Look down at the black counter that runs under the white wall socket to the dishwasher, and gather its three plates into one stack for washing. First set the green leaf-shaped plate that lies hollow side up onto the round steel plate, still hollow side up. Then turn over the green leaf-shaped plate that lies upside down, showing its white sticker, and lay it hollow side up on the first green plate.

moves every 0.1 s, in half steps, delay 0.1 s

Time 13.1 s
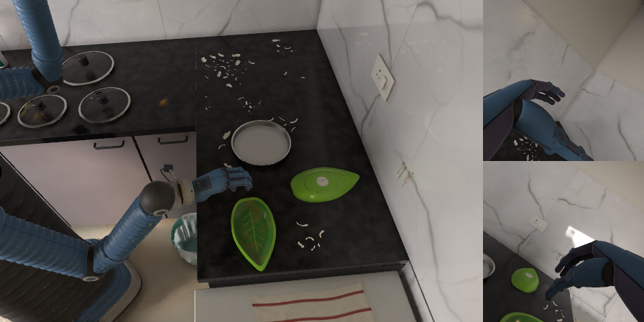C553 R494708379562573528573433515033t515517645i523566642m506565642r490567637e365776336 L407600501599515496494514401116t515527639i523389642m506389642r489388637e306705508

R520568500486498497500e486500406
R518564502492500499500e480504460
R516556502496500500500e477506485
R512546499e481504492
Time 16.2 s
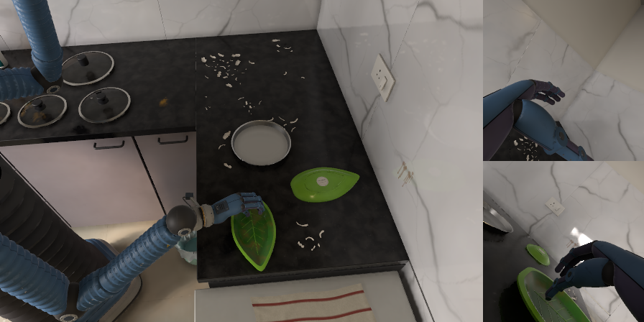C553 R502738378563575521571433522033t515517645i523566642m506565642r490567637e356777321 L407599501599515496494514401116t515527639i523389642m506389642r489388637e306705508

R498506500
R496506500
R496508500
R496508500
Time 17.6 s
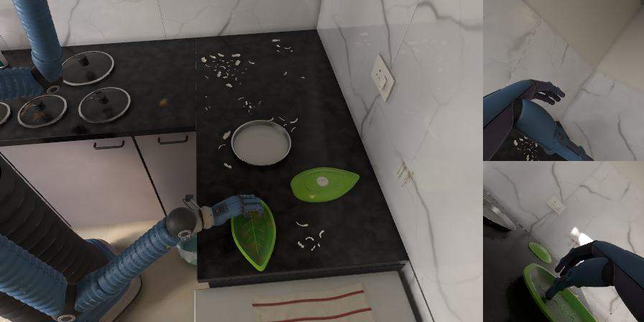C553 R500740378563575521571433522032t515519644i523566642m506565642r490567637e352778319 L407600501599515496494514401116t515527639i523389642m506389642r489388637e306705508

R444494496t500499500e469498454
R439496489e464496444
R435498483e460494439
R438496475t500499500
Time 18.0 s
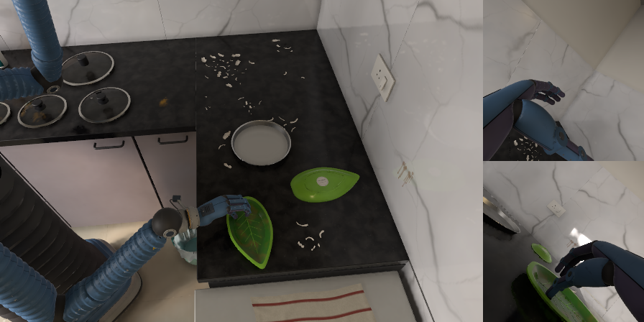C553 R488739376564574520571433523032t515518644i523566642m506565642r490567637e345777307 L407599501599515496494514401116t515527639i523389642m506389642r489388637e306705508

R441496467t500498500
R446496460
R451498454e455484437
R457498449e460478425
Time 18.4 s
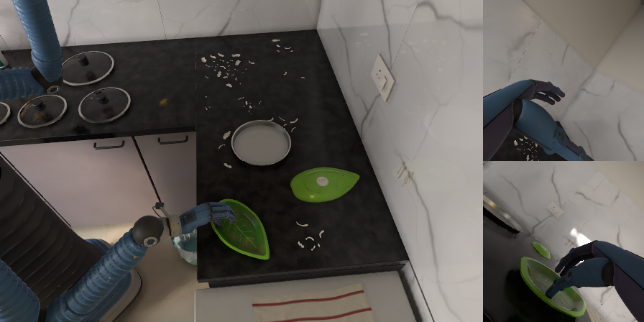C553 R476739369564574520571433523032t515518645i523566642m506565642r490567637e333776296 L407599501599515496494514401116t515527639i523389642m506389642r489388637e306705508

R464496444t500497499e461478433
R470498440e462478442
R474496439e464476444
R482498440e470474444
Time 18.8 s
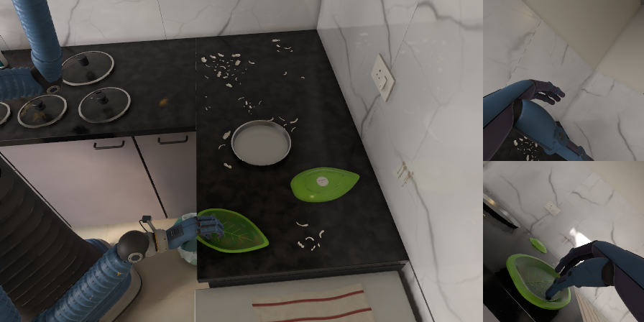C553 R470739357564574521571433523032t515518644i523566642m506565642r490567637e325771282 L407599501599515496494514401116t515527639i523389642m506389642r489388637e306705508

R488496440t499496499e476474447
R494496447e483476454
R499496458500500500500e490480463
R501496470e495486473
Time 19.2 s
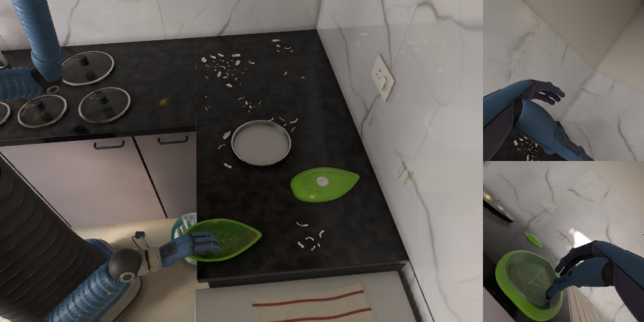C553 R468739345564574521571433523032t515518644i523566642m506565642r490567637e321765272 L407599501599515496494514401116t515527639i523389642m506389642r489388637e306705508

R500496478t499496499e496490481
R499496488t499495499e499496492
hold
R496498500
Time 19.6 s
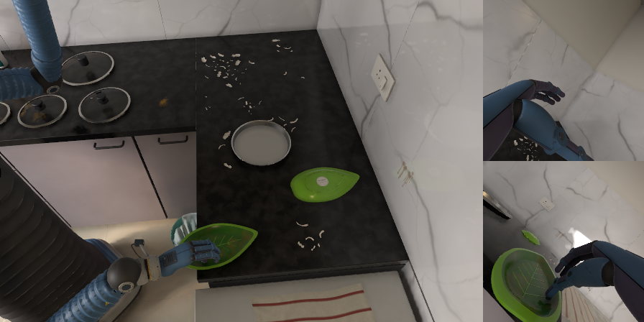C553 R469739341564574521571433523033t515517644i523566642m506565642r490567637e321764270 L407599501599515496494514401116t515527639i523389642m506389642r489388637e306705508

hold
hold
Re512478463
Rt499495499e522454428
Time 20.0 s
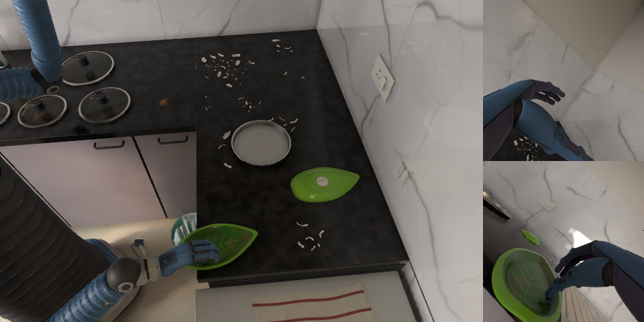C553 R468739341564574520571433523033t515517644i523566642m506565642r490567637e321762267 L407600501599515496494514401116t515527639i523389642m506389642r489388637e306705508

Re527442416
Re528440423
Re530438425
Rt498496499e534436429
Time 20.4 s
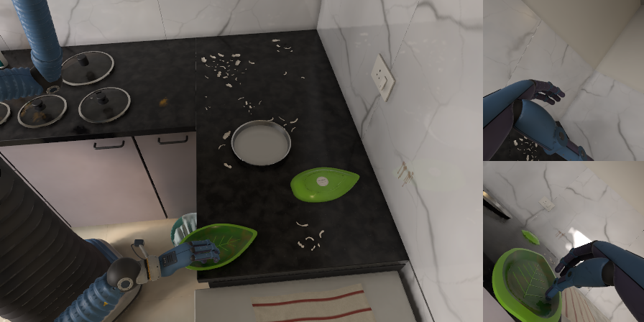C553 R469739341564574520571433523033t515517644i523566642m506565642r490567637e327749250 L407599501599515496494514401116t515527639i523389642m506389642r489388637e306705508

Re536434431
Re539432436
Re541430440
Re542426444
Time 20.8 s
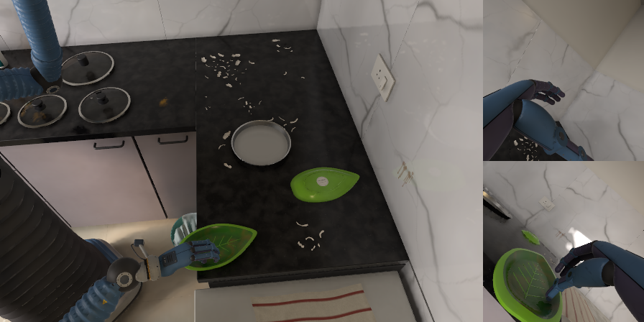C553 R468739341564574521571433523033t514517644i523566642m506565642r490567637e335735236 L407600501599515496494514401116t515527639i523389642m506389642r489388637e306706508

Rt500495499e544424446
Re548420451
Re551418455
Re553416459
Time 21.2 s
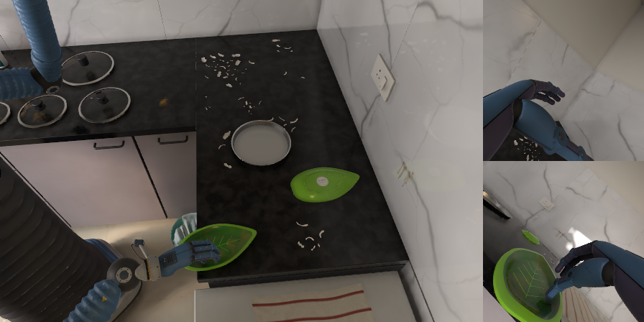C553 R468739341564574521571433523034t514516644i523566642m506565642r490567637e345718225 L407599501599515496494514401116t515527639i523389642m506389642r489388637e306705508

Re556414464
Re558412468
Rt500496499e561410474
Re562410481
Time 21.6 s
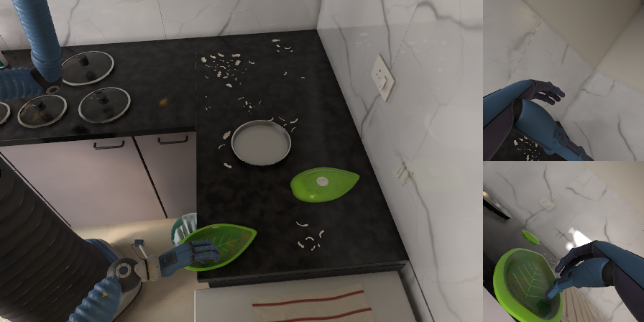C553 R469739341564574521571433523034t515516644i523566642m506565642r490567637e357699218 L407599501599515496494514401116t515527639i523389642m506389642r489388637e306705508

Rt500497499e549432489
hold
hold
R496480500e488514501
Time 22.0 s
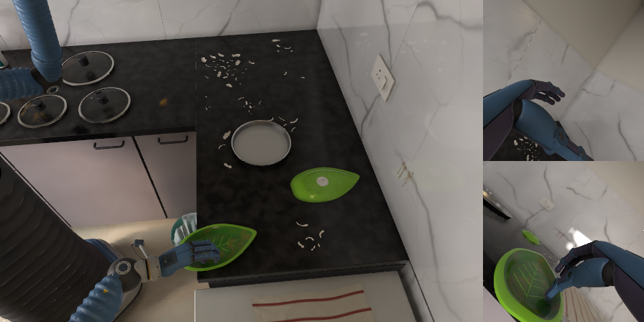C553 R469739341564574521571433523034t515516644i523566642m506565642r490567637e363690217 L407600501599515496494514401116t515527639i523389642m506389642r489388637e306706508

R490466499500500498500e468532501
R470468499503500488500t499500500e429572508
R448482500505500476500e387612520
R427492502505500468500t500501500e362622531
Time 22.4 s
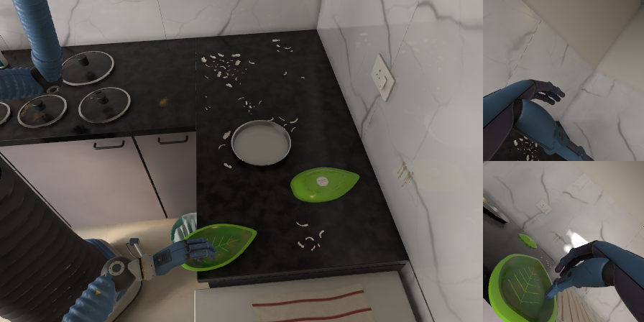C553 R463734341570569522565427521034t514516644i523566642m506565642r490567637e348704218 L407600501599515496494514401116t515527639i523389642m506389642r489388637e306706508

R417496505508500465500e364596532
R415500505508500463500e370572534
R419502505508500463500e358574547
R427508504508498465500e359578561
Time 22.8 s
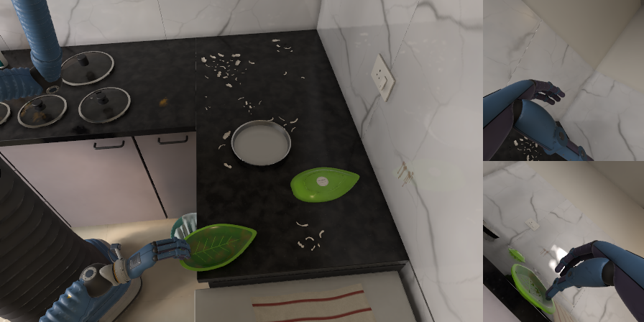C553 R447733342585546524544412517033t515517644i523566642m506565642r490567637e319722226 L407599501599515496494514401116t515527639i523389642m506389642r489388637e306705508

R439520502506498466500e385562558
R460536500504498466500e429544545
R480550500503498468500e483524524
R500556504503496472500e529516507
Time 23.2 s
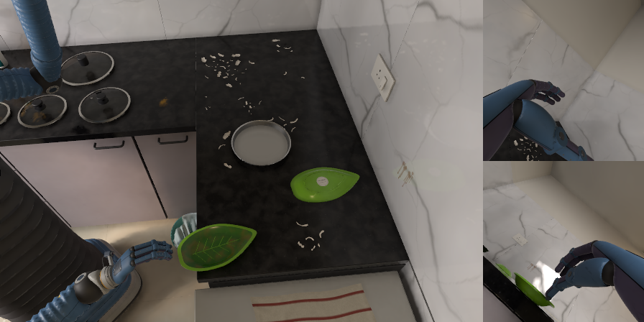C553 R438739342594524526521403514033t515517644i523566642m506565642r490567637e302732236 L407599501599515496494514401116t515527639i523389642m506389642r489388637e306705508

R515548508501496476500
R531528509500498484500
R543508513 L494496501
R543496513
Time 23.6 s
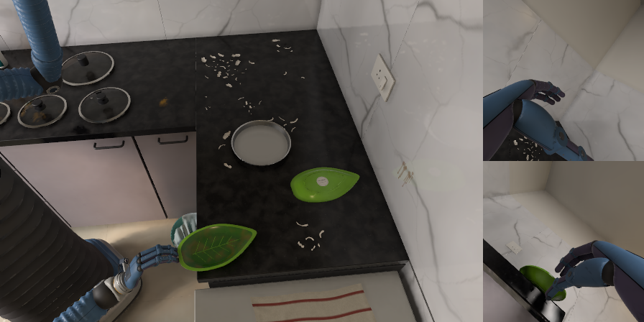C553 R445746344595512528509401513033t515517644i523566642m506565642r490567637e313736237 L408600501599515496494514401116t515527639i523389642m506389642r489388637e306705508

R535494512
R521494506
hold
R498496500
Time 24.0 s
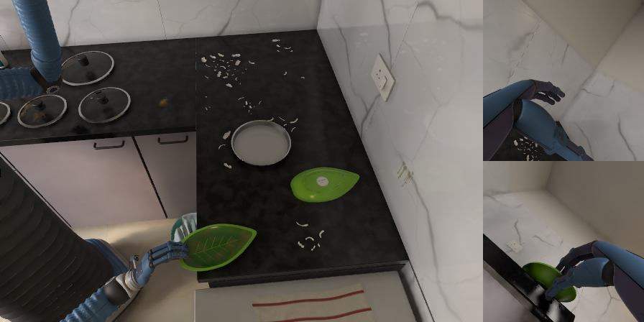C553 R450745346595512528509401513033t515517644i523566642m506565642r490567637e317739239 L407600501599515496494514401116t515527639i523389642m506389642r489388637e306705508

hold
Rt500501500r500499500
Rt500504500i500497500m500496500r500496500
Rt500505500i500496500m500495500r500495500
Rt500505500i500496500m500495500r500495500
R498496500t500505500i500496500m500495500r500495500
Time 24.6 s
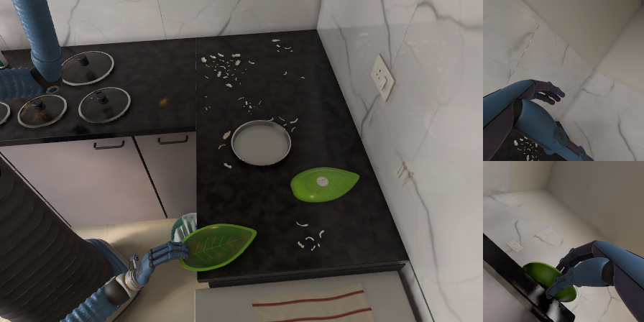C553 R450745346595512528509401513025t515522644i523562642m506561642r490562637e317739239 L407599501599515496494514401116t515527639i523389642m506389642r489388637e306705508

Rt500501500i500496500m500495500r500495500
Rt500499500i500496500m500495500r500495500
Ri500496500m500495500r500495500
Ri500496500m500495500r500495500
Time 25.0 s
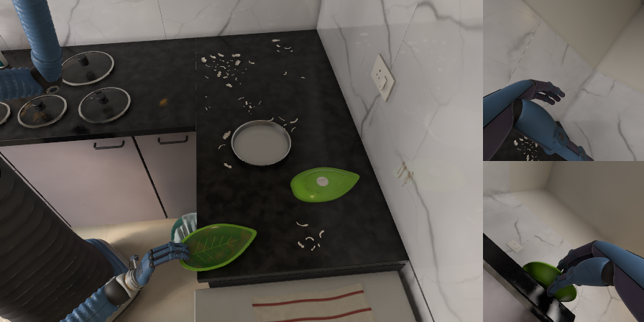C553 R450745346595512528509401513018t515523644i523557642m506555642r490556637e317739239 L407599501599515496494514401116t515527639i523389642m506389642r489388637e306705508

Ri500496500m500495500r500495500
Ri500496500m500495500r500495500
Ri500496500m500495500r500495500
Ri500496500m500496500r500495500
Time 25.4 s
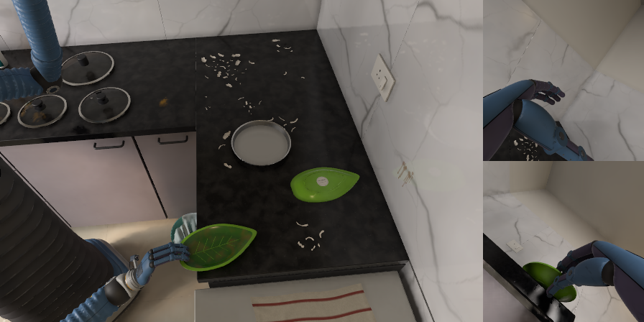C553 R450745346595512528509401513013t515522644i523552642m506549642r490550638e317739239 L407599501599515496494514401116t515527639i523389642m506389642r489388637e306705508

Ri500496500m500497500
Ri500496500
Rt500502500i500500499r500499500
Rt501515500i499495497m500497498r500497500
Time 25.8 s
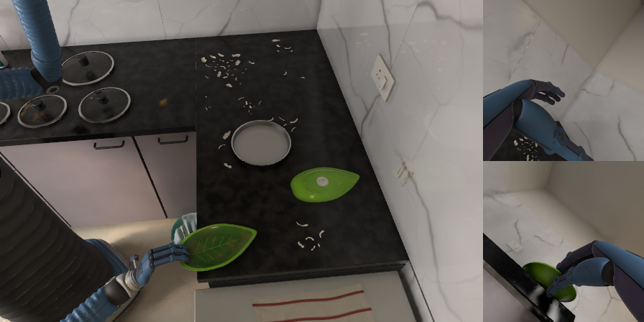C553 R450745346595512528509401513009t515522644i523547642m506545642r490546638e317739239 L407599501599515496494514401116t515527639i523389642m506389642r489388637e306705508

Rt502530498i497488494m500493496
Rt503540494i496483491m499490494r500494497
R496486500t502535494i496482490m499489493r501492495
R494470499500498498500t502536493i496478489m499486493r501491495
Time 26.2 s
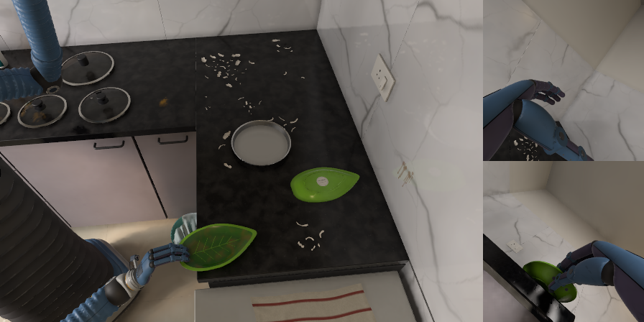C553 R450745346595512528509401513000t515532645i522548641m505545642r489545638e317739239 L407599501599515496494514401116t515527639i523389642m506389642r489388637e306705508

R494448499r501493496e494494495
R494432499502498498500r500496498e492496497
R498422514502498496500i497478488
R506422535500498496500
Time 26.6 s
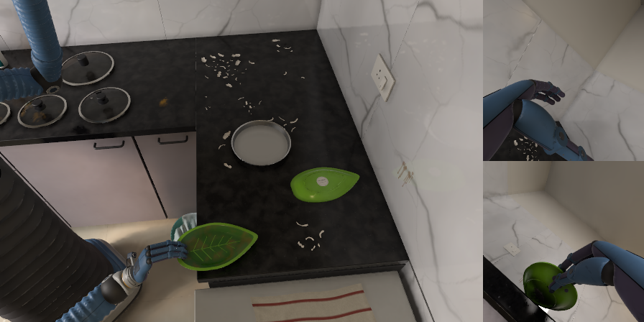C553 R450734347595511529508401513000t515530645i521547642m503542641r489542636e316738238 L407600501599515496494514401116t515527639i523389642m506389642r489388637e306706508

R521438565500498498500
R532464592500496500500
R540482613500494502500
R543490619498494504500e567584604
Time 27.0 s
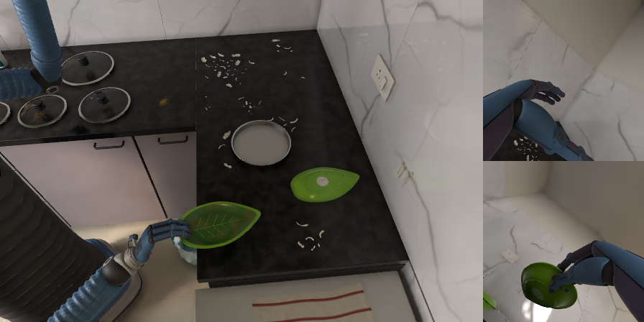C553 R455724362594511531507401513000t515530645i522546642m503542642r489543637e327751252 L407600501599515496494514401116t515527639i523389642m506389642r489388637e306706508

R543492621498496504500
R541492623500496504500
R543492625500494504500
R543494623498494504500
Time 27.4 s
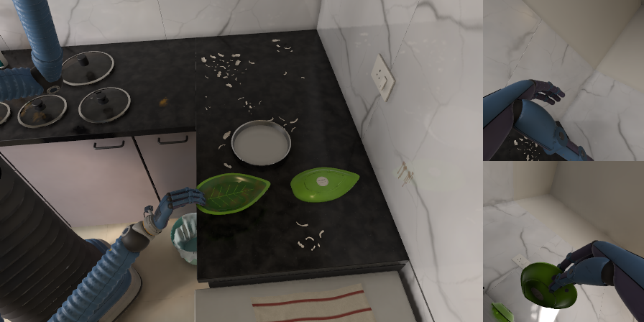C553 R465723389593514534510401514000t515530645i522546642m503542642r489543637e340768278 L407600501599515496494514401116t515527639i523389642m506389642r489388637e306705508

R545494624498494504500 L496496498
R545494624500494504500
R543494619500494504500t501537493m502489494r501496498e571518606
R540494615497496506500e570508598
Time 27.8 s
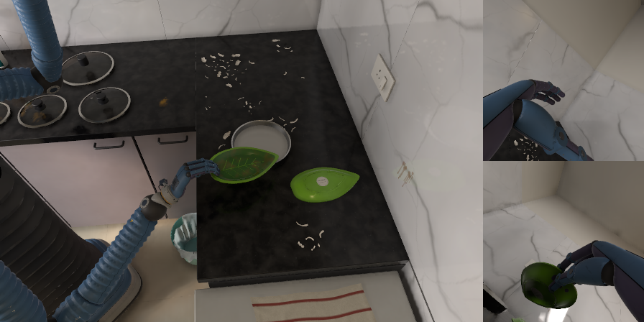C553 R475723415591517537512402515000t515530645i522546642m503542642r489543637e354774302 L407600501599515496494514401116t515527639i523389642m506389642r489388637e306705508

R537494605498496504500e563504589
R531496590500496504500m498491494e552500578
R525496571
R518494556500498502500
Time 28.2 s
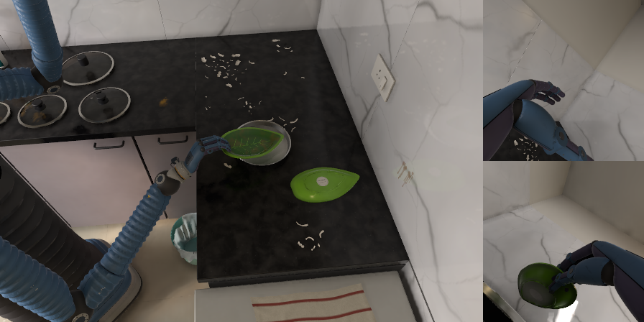C553 R483723437590520539515403517000t514529644i522545642m505542642r490543637e364775319 L407600501599515496494514401116t515527639i523389642m506389642r489388637e306705508

R512496539
R507496527500498500500m501490494
R502496514
R500494504500498500500
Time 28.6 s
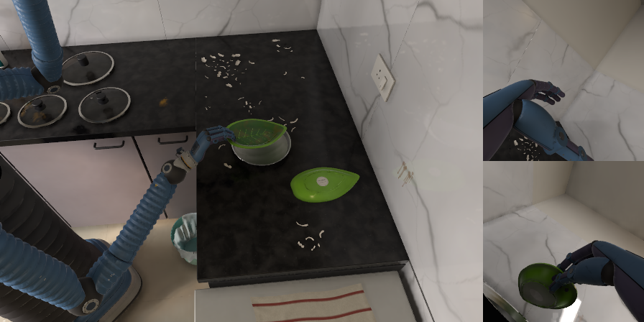C553 R485723445589521540515403517000t514529644i522545642m505542642r490543637e367774325 L407600501599515496494514401116t515527639i523389642m506389642r489388637e306705508

hold
hold
hold
R501508506494502495500t501535495i496482490m499491495r500496498
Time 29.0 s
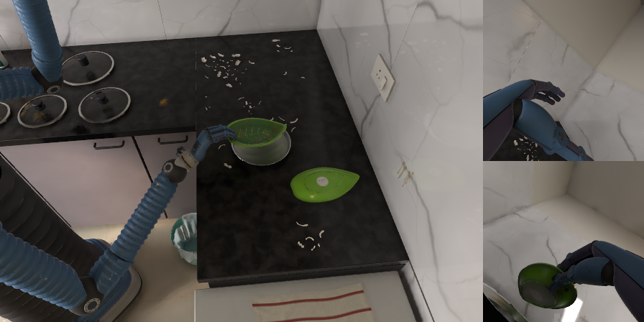C553 R486723445589521541516403517000t514529644i522545642m506542642r490543637e368774325 L407599501599515496494514401116t515527639i523389642m506389642r489388637e306705508

R505522513491504493500t501530497i497484492m500492496
R505528513490504497500t501526497i497486492m500493496r500497499
R501522506491502505500t500524497i496488493m500493496
R500518502493500511500t500523498i495491495m499494497r501494497
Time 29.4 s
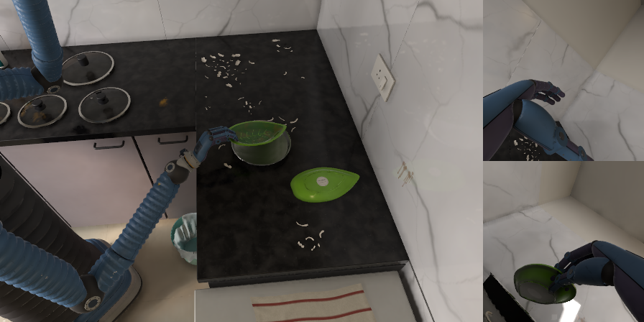C553 R487729447590524537515404524000t514528644i524544641m506543643r489545639e367774326 L407600501599515496494514401116t515527639i523389642m506389642r489388637e306705508

R498514500495500513500t500521499
R500514498494500515500t500519498
R500514500492500515500t500518498e524490486
R498512502492500515500m500494496r500496498
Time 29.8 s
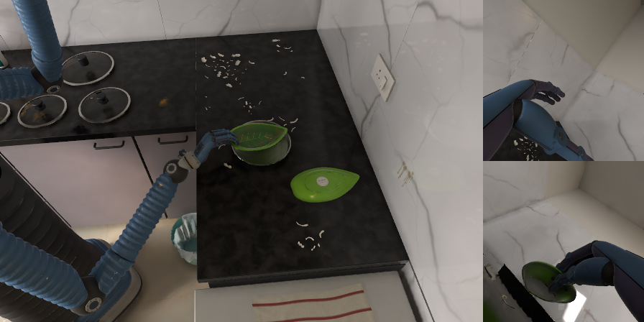C553 R487733447587534536525407528001t515528645i524547642m506543643r490544638e370773324 L407599501599515496494514401116t515527639i523389642m506389642r489388637e306705508

R498510502495500513500t500518498
hold
Rt499518498
R498498500i496487494
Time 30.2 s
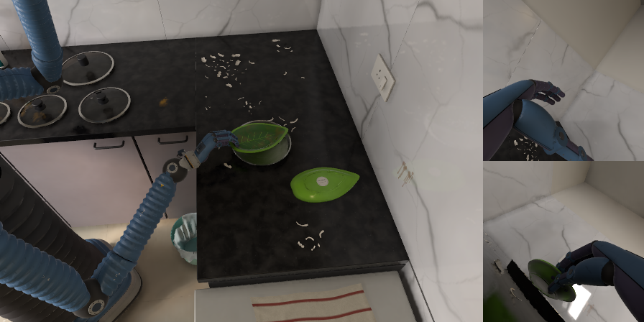C553 R487735447585539535529409530003t515528645i524548642m507544643r489544638e372772322 L407599501599515496494514401116t515527639i523389642m506389642r489388637e306705508

hold
hold
Rt500500499i499504500m500504500r500505501
Rr501504500
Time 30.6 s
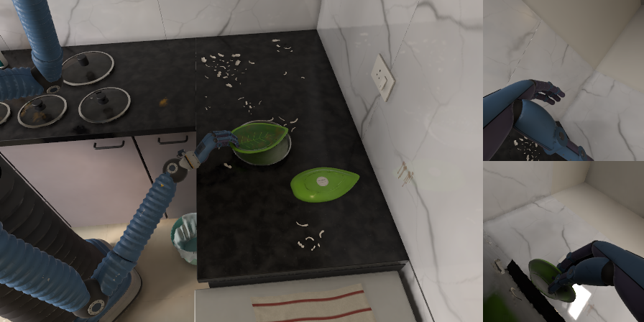C553 R487735447585539535529409530005t515527645i522549643m507546643r489545639e372772322 L407599501599515496494514401116t515527639i523389642m506389642r489388637e306705508

Ri499504500m499504500r501504500
Rt500501500i499504500m499504500r500504500
Ri499504499m500504499r499505500
Ri499504499m501504499r499505501
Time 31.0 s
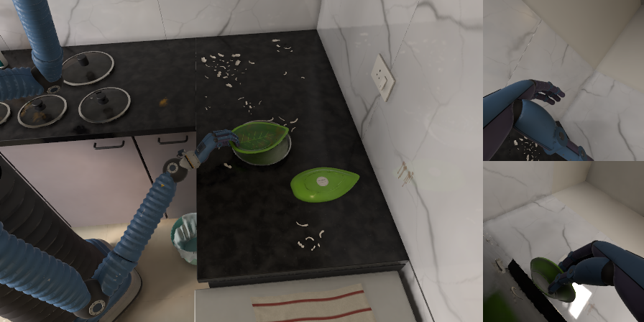C553 R487735447585540535530410530011t515528644i521556642m506552643r490551639e373772322 L407599501599515496494514401116t515527639i523389642m506389642r489388637e306705508

Ri501504500m501504500r499506501
Ri501505500m501506501r500506502
Ri502505500m501506501r500506501
Rt500501500i501505500m501506501r500506501
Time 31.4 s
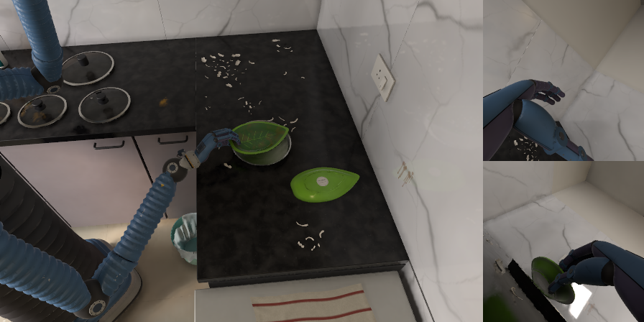C553 R487735447585540535530410530017t515528644i522562642m507558643r489558640e373772321 L407599501599515496494514401116t515527639i523389642m506389642r489388637e306705508

Ri501506501m500506501r499506501
Ri501505501m500505501r499506501
Rr499505500
R494496499i500501500r500503500
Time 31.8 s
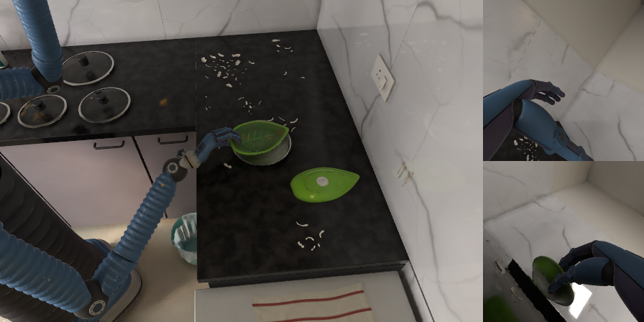C553 R487735447585540535530410530023t515528644i523568643m508565645r488566641e373772321 L407599501599515496494514401116t515527639i523389642m506389642r489388637e306705508

R486496497
R479496492
R475498489
R475500491t500501500
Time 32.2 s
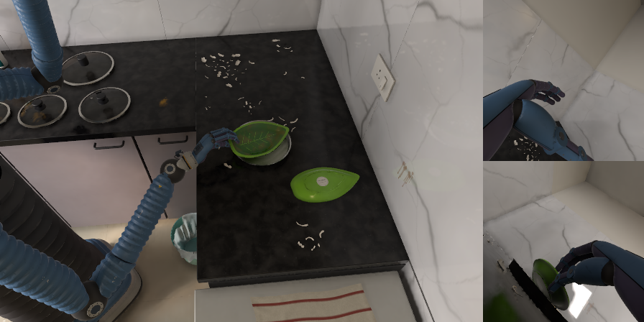C553 R484736446585540535530410530023t515528644i523568643m508565645r488567641e371772320 L407599501599515496494514401116t515527639i523389642m506389642r489388637e306705508

R473502491
R471504491
R465502488e477506485
R463490486i500501500m500501499r500501499
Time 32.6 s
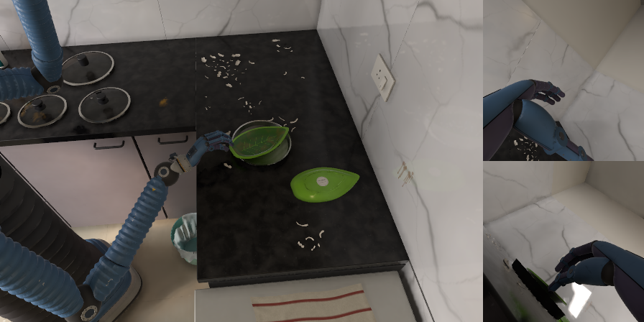C553 R478737444585540535530410530023t515529644i523568643m508565645r488567641e366774317 L407600501599515496494514401116t515527639i523389642m506389642r489388637e306705508

R467472486m499503499r501503499
R479452486499502506500m499504499r501504499
R496448479500506520500m499503499r501503499
R511450471499508532500m499501499r500501498
